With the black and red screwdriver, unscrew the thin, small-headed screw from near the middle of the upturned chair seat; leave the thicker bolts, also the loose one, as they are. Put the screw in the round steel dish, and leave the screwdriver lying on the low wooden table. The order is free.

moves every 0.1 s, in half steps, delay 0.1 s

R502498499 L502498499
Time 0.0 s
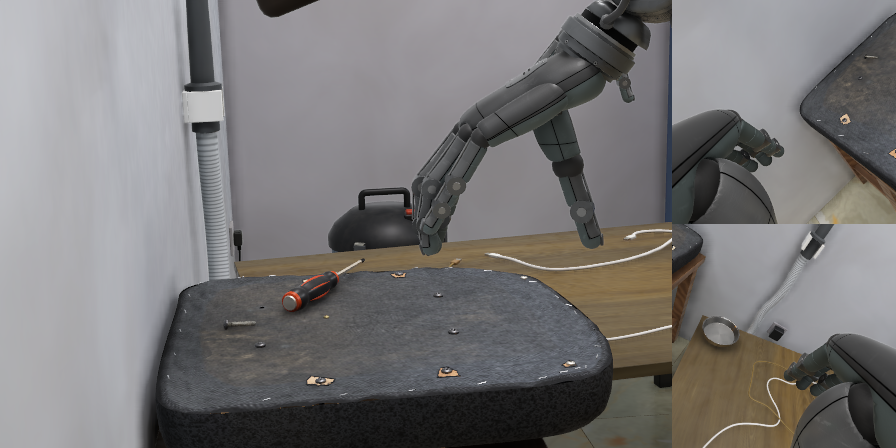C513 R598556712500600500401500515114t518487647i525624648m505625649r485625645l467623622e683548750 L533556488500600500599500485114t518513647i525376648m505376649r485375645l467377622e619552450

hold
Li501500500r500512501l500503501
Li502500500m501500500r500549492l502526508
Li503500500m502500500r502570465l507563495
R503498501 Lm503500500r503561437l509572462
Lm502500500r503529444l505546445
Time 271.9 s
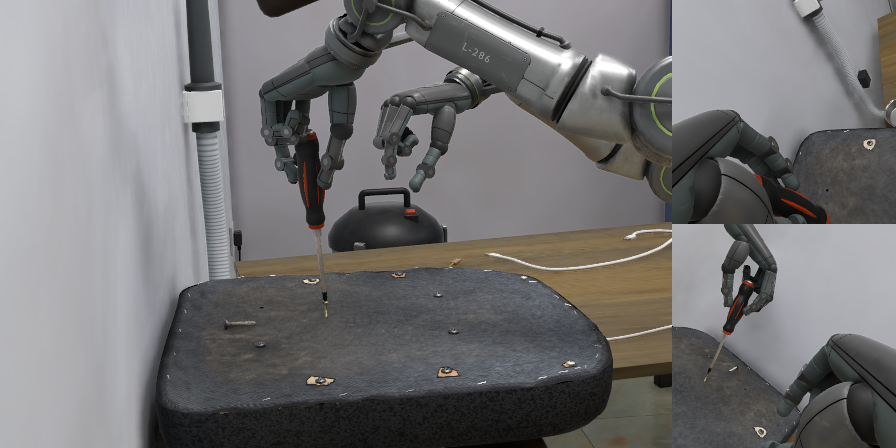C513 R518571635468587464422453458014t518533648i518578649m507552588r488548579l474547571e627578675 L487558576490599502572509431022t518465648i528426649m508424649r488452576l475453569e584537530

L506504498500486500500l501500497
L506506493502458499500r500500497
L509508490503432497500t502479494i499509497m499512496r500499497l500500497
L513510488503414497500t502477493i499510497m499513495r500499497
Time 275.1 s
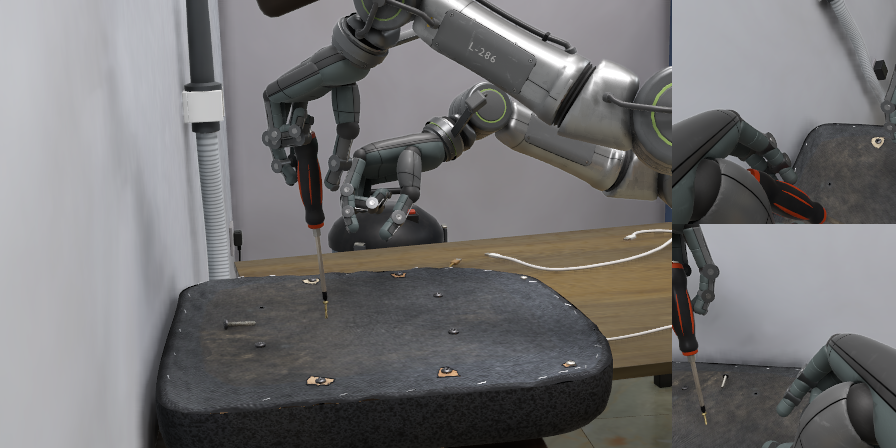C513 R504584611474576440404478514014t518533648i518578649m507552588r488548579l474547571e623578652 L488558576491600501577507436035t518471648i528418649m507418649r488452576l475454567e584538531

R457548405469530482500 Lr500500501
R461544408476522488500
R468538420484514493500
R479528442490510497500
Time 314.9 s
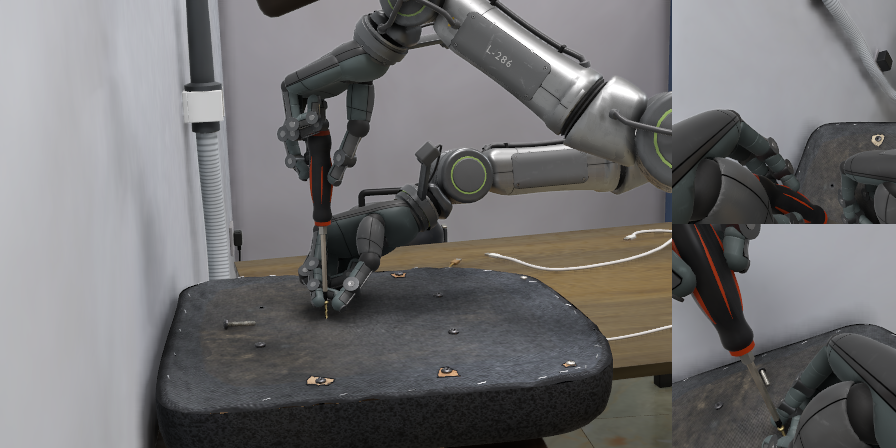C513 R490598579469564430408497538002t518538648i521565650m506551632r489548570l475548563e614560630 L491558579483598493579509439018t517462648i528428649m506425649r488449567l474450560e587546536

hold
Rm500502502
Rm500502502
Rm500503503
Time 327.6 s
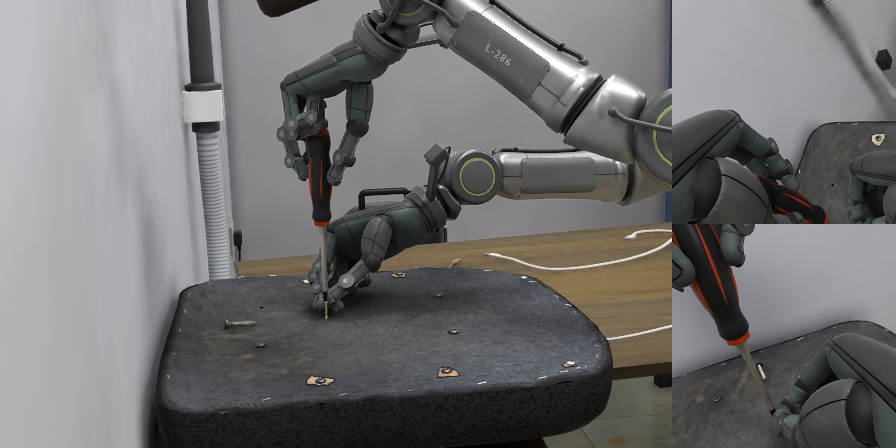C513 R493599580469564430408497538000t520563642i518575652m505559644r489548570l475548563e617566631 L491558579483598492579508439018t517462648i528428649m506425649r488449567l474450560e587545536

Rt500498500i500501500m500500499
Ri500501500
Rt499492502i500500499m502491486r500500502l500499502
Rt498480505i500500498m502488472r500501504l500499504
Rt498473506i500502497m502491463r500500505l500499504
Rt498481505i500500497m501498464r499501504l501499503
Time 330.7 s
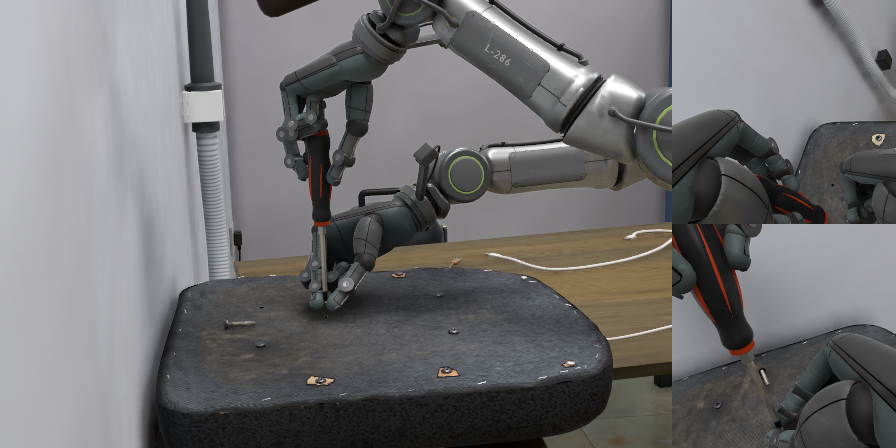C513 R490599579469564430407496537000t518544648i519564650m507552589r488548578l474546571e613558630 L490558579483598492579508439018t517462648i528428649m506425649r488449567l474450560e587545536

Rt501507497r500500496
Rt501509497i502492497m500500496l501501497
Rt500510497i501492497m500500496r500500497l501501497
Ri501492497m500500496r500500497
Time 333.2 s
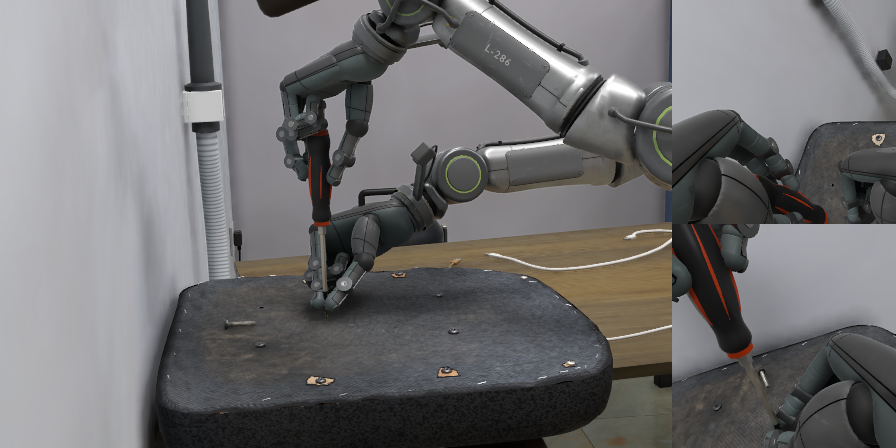C513 R489599580469564430407497537000t518542648i520560649m507554575r488551567l474550560e612556630 L490558579483598492579509439018t517462648i528428649m506425649r488449567l474450560e587545536

Rt500499500i500501500r500500501
hold
Ri500501500
Rt500500499
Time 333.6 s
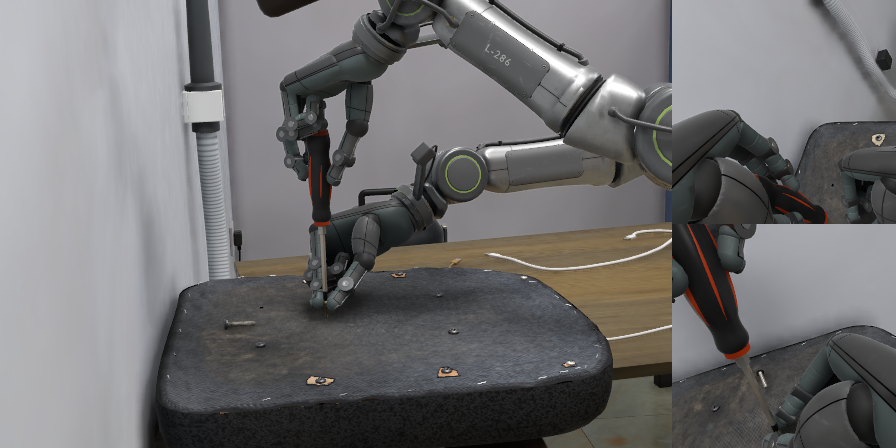C513 R489599580469564430407497537000t519539649i520561649m507554575r488551567l474550560e613557631 L490558579483598492579508439018t517462648i528428649m506425649r488449567l474450560e587545536

Rt500498499i499504501
Rt499495499i497514502m500499504r500499502l501498502
Rt499494499i497519501m500498508r500498505l500499504
Rt499496500i498514499m500498509r500499504l501498507
Rt500500501i500503498m500498505r500497505l501498506
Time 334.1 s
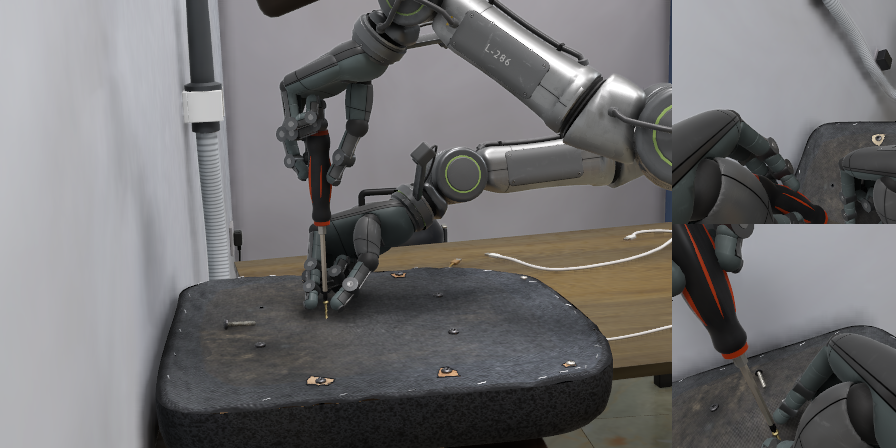C513 R489599581469564430407497537010t518534647i518573651m507552580r488549571l474549563e613557631 L490558579483598492579508439018t517462648i528428649m506425649r488449567l474450560e587545536

Rt500503501i501497499m500499504r500497504l500500504
Rt500504500m500500503r500498504l500500502
Rt500504500l500500502
Rt500503500m500501502r500501502l501499503
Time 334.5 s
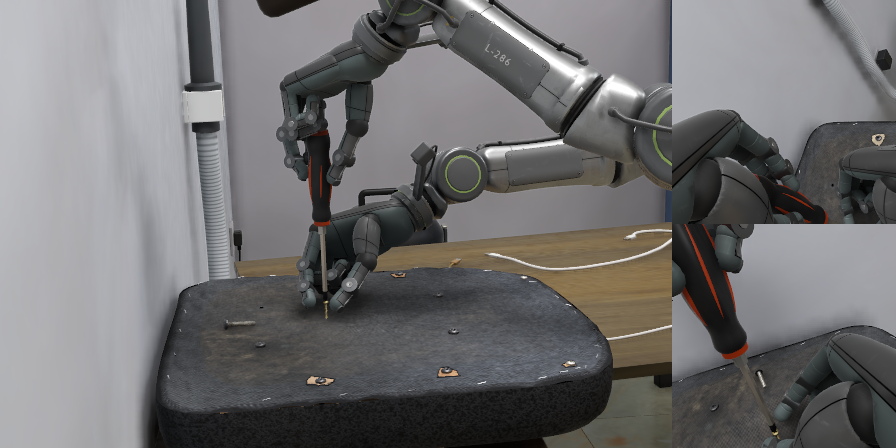C513 R489599581469564430407497537007t518536648i519572650m508551586r488546576l474548568e613557631 L490558579483598492579508439018t517462648i528428649m506425649r488449567l474450560e587545536

Rt500503500m500501502r500501502l500499501
Rl500499501
Rt500502500m500500501r500501501
hold
Ri500497500l501500500 Li498510496m501517492
R507496501t500501500i500494500
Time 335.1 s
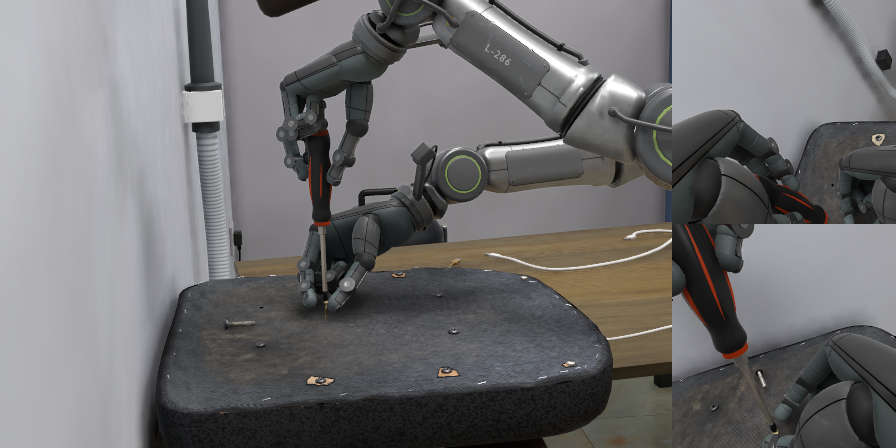C513 R489599581469564430407497537005t518539649i519572650m508552588r488548578l474546571e613557631 L490558579483598492579508439018t517462648i528428649m506425649r488449567l474450560e587545536

R509496501i500494500
Ri501494500
R506496500t500503499i501495499
Rt500507498i501494498m500500499r500500499l500500499
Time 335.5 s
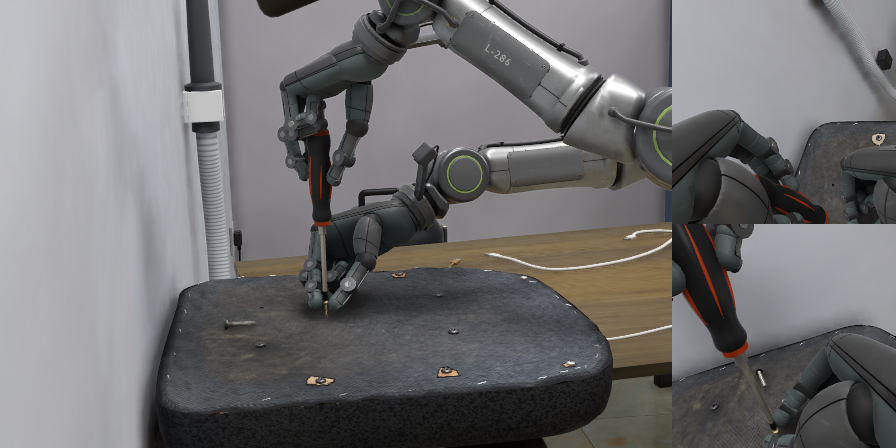C513 R489599581469564430407497537001t518540649i519565650m508552588r488548578l475546571e613558631 L490558579483598492579508439018t517463648i528428648m508425649r488449567l474450560e587545536

Rt500512497i501491497m500500496r500500496l500500497
Rt501511497i501491497l501500497
Rm500500496r500500496l501501497
Rm500500496r500500497l501501497
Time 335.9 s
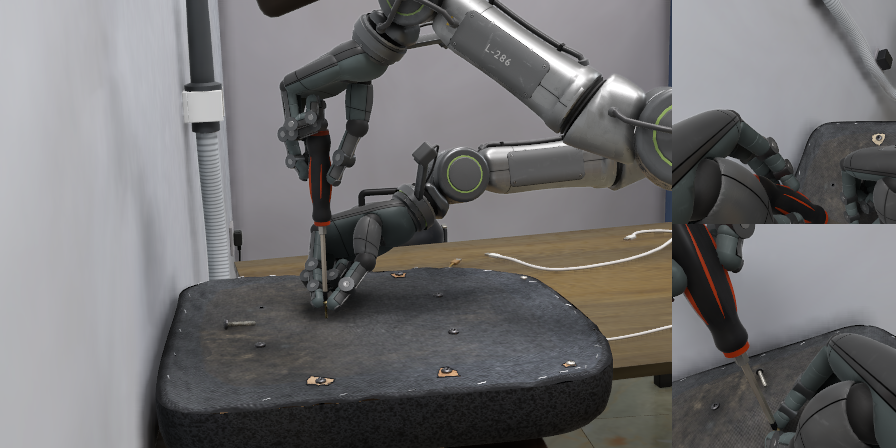C513 R489599580469564430407497537000t517542648i520563649m508552585r488548575l475546568e613558631 L490558579483598492579508439018t517463648i528428648m508425649r488449567l474450560e587545536

Rm500500496r500500497l501501497
Rm500500496r500501497l500500497
Rm500500496r500501497l500500497 Lt503474491i499509498m499516493
hold
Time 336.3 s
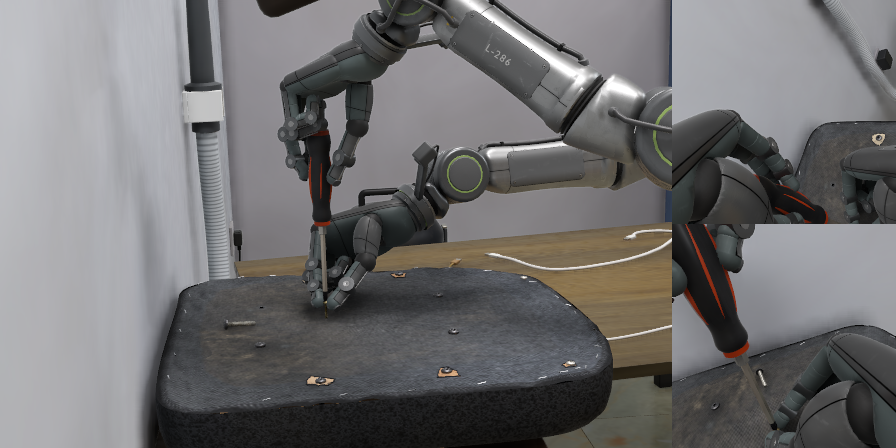C513 R489599580469564430407497537000t517542648i520563649m508552580r489548571l475548564e613558631 L490558579483598492579508439018t517463648i528428648m508425649r488449567l474450560e587545536

Rm500500497r499501497l500501498
Rm500501497l500501498 L503504501500494500500
R506496500 L503504501500486500500
Rm500501498r500502498l500501499 L503504501500472500500t503475492
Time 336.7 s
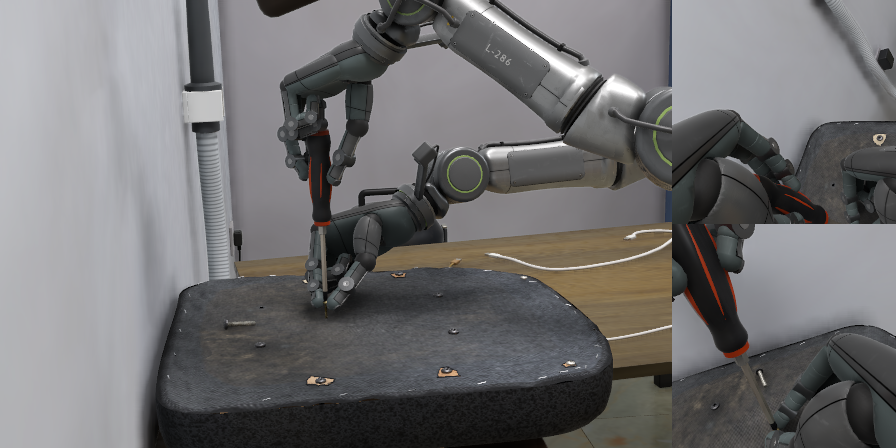C513 R489599580469564430407497537000t517542648i520563649m508553576r488549568l474548562e613558631 L490558579483598492580509441018t517463648i528428649m508425649r488449567l474450560e587545536

L501504502500462500500
L501504502500454500500
L501504502500452500500t504476492i498507497
L501504502498450501500m498515493
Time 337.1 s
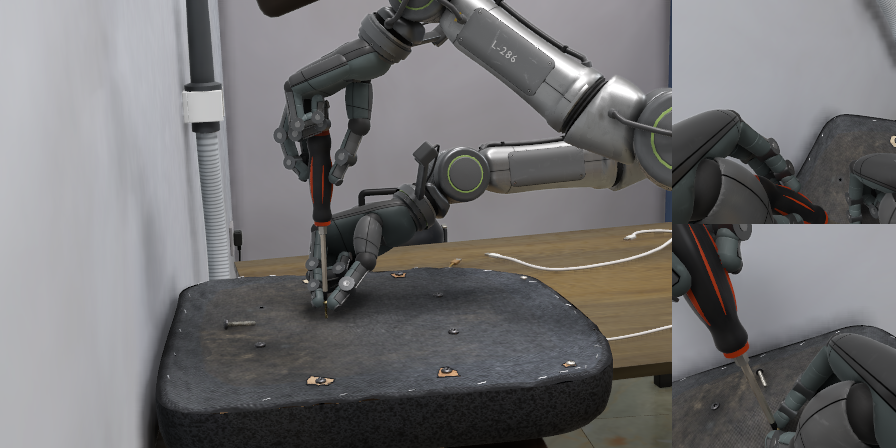C513 R490599580469565430407496537000t517543648i520563649m508553575r488551567l474549561e613558631 L490558579486598489591509460018t516463648i528429649m508425649r488449567l474450560e588547540

L501504502498450501500t505476492i498506498
L499504503498450501500
L499504503498450501500t506474491i498507498m499516493
L501504502498450501500i498508497m500517493
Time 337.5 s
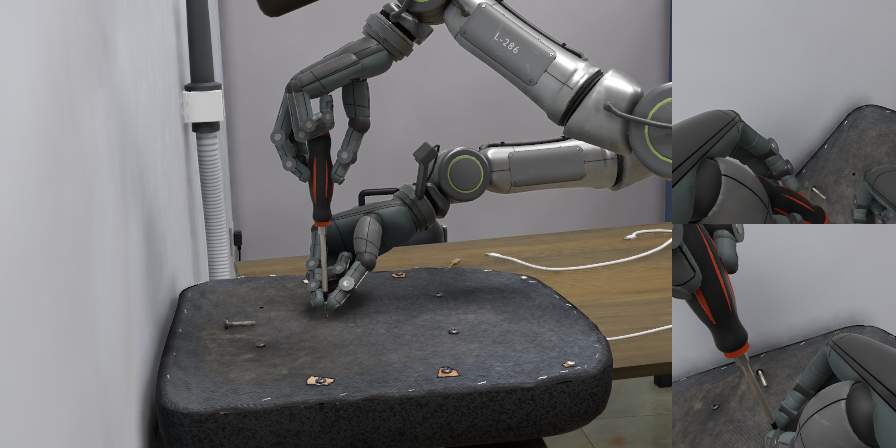C513 R490599580469564430407497537000t517543648i520563649m508553575r488551567l474549561e613558631 L490558580490598485599509488019t516463648i528429648m507425649r488449567l474450560e589545547

L500504500498454501500
Rt501507499 L501492502499468503500t501473491i499510497m500515494
Rt500498501i500502501m500498514r500497512l501497510 L503486501
Rt500501501i500501501 Lt500475491i499509497m499514494
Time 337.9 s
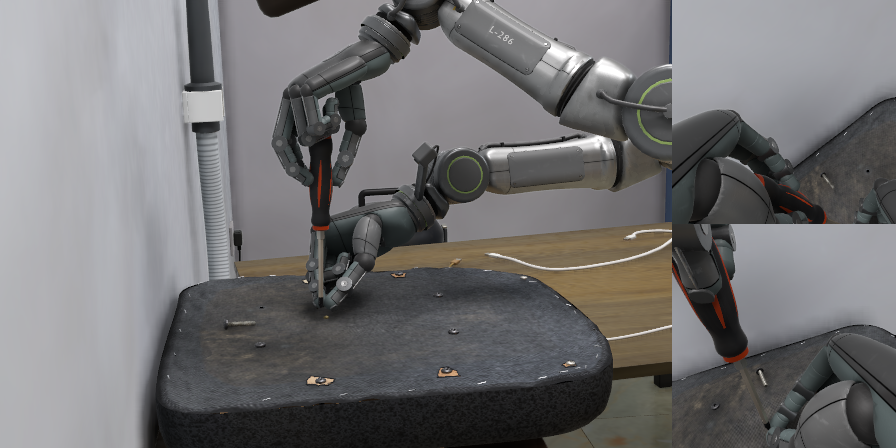C513 R490599580469564430407497537000t518546647i520560649m508553575r488551567l474549561e613559631 L490559579493598483599509512018t520463648i528428649m508426649r488449567l474450560e589541553

Rt500503501 Lt498482494i499506498m499511495
L503496501500500500500t498483495
Rt500501499i500498499 Li499505499m500510496
Rt501506498i501493498m500500499r500500499l500500499
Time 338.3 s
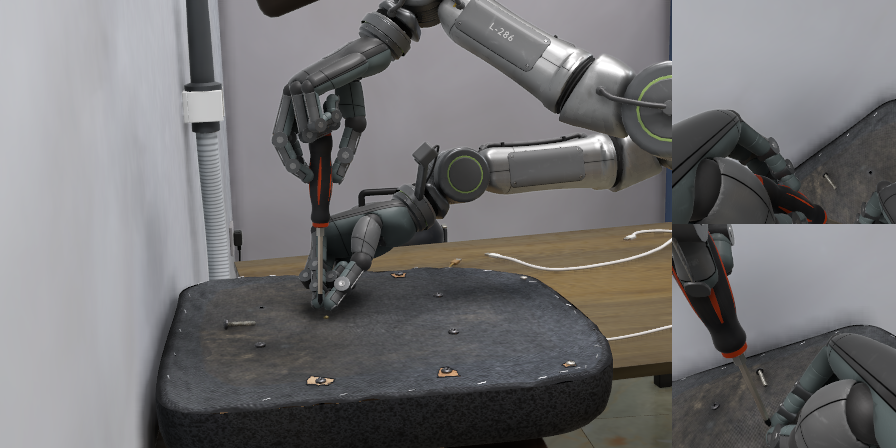C513 R490599580469564430407497537000t518547649i520563650m508551588r488548578l475546571e613559631 L490558579493598482599509513019t520463648i528428649m507426649r488449567l474450560e589540554

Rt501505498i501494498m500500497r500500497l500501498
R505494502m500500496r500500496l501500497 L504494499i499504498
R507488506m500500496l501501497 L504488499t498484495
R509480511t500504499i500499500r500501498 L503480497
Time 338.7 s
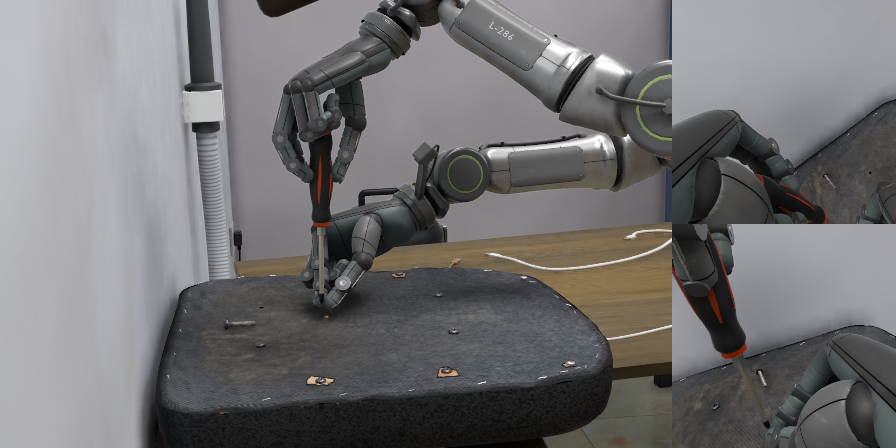C513 R490598580469564430407497537000t518546648i520559649m508551585r488548575l475547568e613559631 L490558579493598482599509513019t519464648i528428649m508426649r488449567l474450560e589540554

R513472516496500501500i500501500m500501500r500501500l500500501 L501472497i499504499
R517468526493500503500t500504499m500500502r500500502 L501466497t499482494m499511495
R519464537484498504500t500505499i500499500 L501462497t499480493i499503499m499513494
R521460547479498506500t500504499i500501500 L501464497t499478493i499504499m499515494
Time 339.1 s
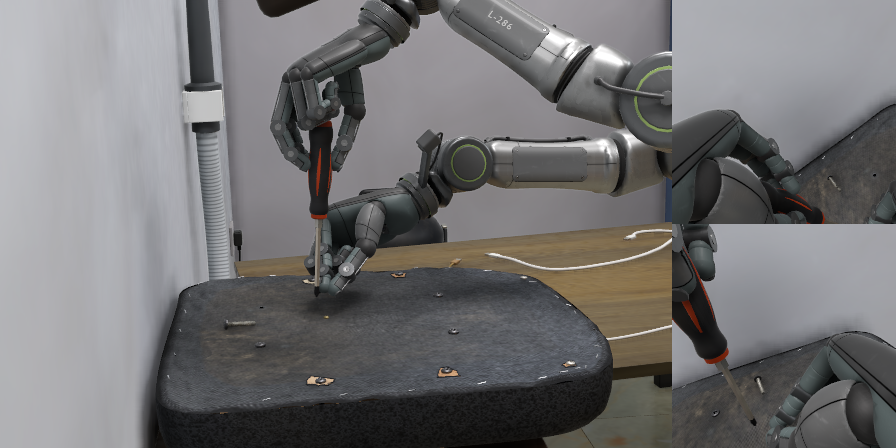C513 R491594583469562428407497538000t518546648i520560649m508552585r488548576l475547569e616563633 L490553579493598482599509513017t519462648i528430648m507424649r488449567l474450560e588538553

R523458551475496508500m500500501l500500501 L501470497t499477492i499504499m499518492
R524460549478496509500t501505498i501496498m500500499r500500499l500500499 L501476497t499476492i499504499
R521466541480496508500i501495499m500500497r500501498l500501498 L504482499m499519491
R518474534483498505500r500501497 L504488499t499477492
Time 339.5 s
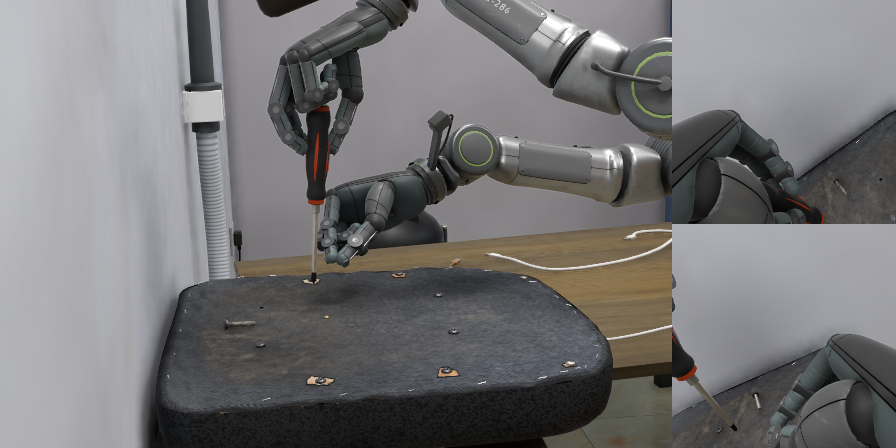C513 R494587592467551420407497537000t518548648i520562649m508551585r488548576l474547569e620572640 L489549578493598482599509513015t519460647i527431648m507424650r488449567l474450560e587534553

R513480523486498503500m500501497r500501497l501501498 Lt498478492
R509486516
Ri500497499l500500499
R503496503498500501500m500500499l500500499 Lt498479493i500503499m501518492
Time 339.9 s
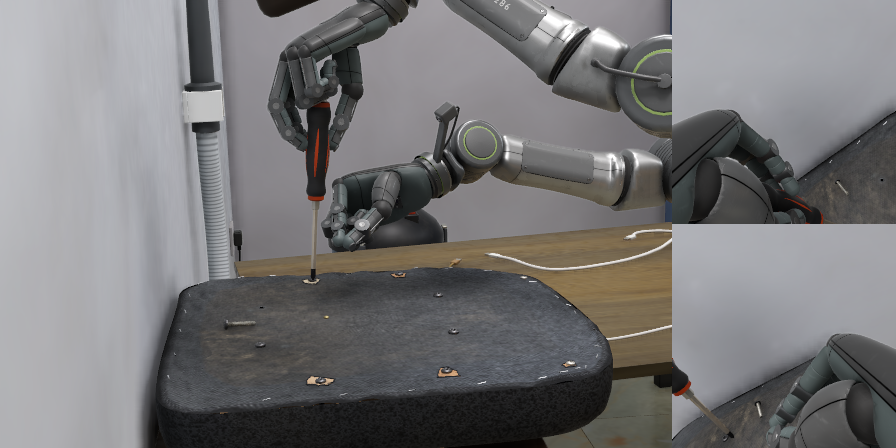C513 R496584596467545417407498536000t518547648i521561649m508552582r489549573l475548566e622576644 L489548578493598482599509513015t519461647i527431648m506424649r488449567l474450560e587534553

hold
Lt497480493i500502499m500518492
Lm499516493
Rt500504498i500498499 Lt497480493i500501500
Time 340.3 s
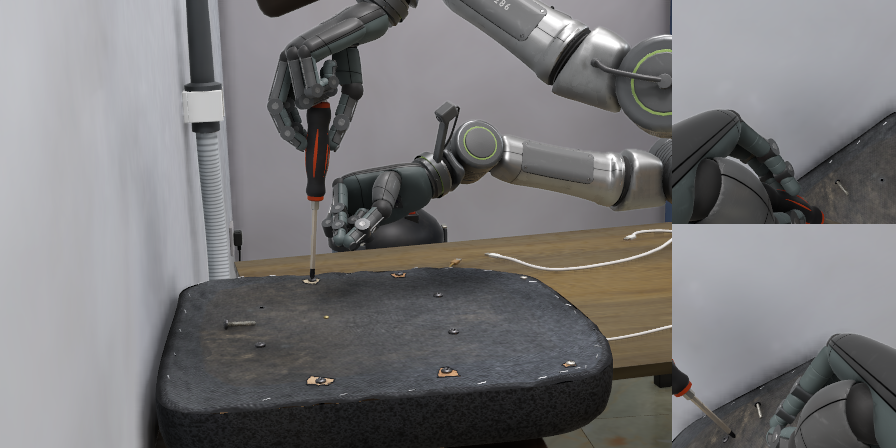C513 R496584596467544416407498536000t518547648i520560649m508552581r489549572l475548565e622576645 L489548578493598482599509513016t519461648i527432648m508424649r488449567l474450560e587534553

Lm499517492
R501498497i501500500
Rt501505499m500500501
hold
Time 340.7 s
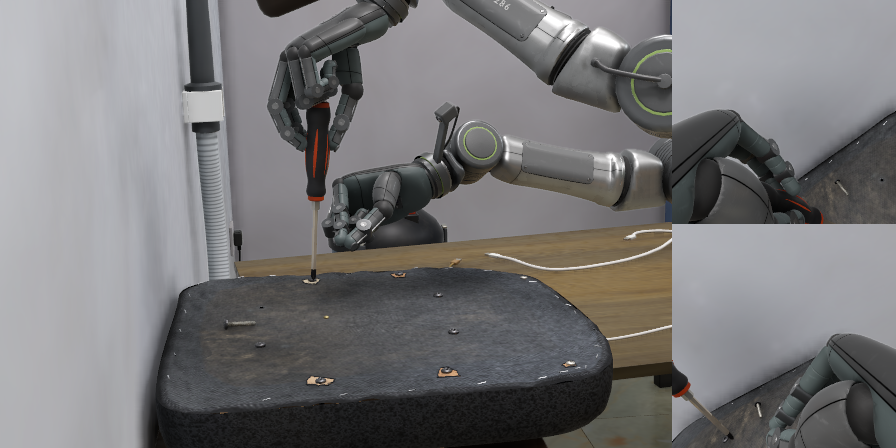C513 R496584596467544416407498536000t517545648i521559649m508552581r489549572l475548565e622576645 L489548578493598482599509513016t518461648i528431648m508423649r488449567l474450560e587534553

Rm500499500
Rt500504499m500500499 Lt498481494
Ri500501500m500500501l500500501 Li500500499
Rm500500501r500500501
Rt500503499
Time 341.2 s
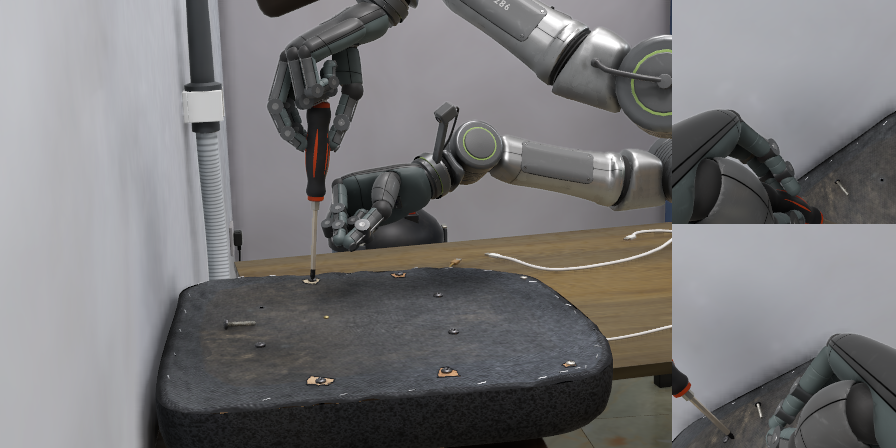C513 R496584595467544416407498536000t518546648i521560649m508552582r489549572l474548566e622576645 L489548578493598482599509513016t518461648i528431648m508424649r488449567l474450560e587534553

Ri500502500m500500501
Rr500500501l501499501 Lt498479492i500502500m499519491
Rm500500501 Lt498478492
Rt500503498
hold
Rt500504498i500502500
Rt500504499i500503501
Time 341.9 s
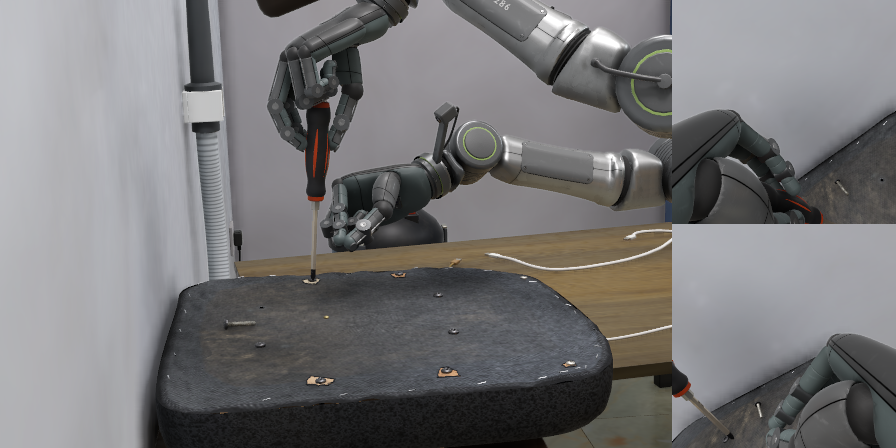C513 R496584595467544416407498536000t517545647i521559649m508552583r489549574l475547567e622576644 L489548578493598482599509513016t518461648i528432648m508424649r488449567l474450560e587534553

Rt500496501i499510502m499499507
Rt499473504i500534505m498506534r499500501 Lt498479492i499500500
Rt498456503i503554502m498535558r499500502l500500501
Rt501451499i507554498m501565556r500500502l500500502
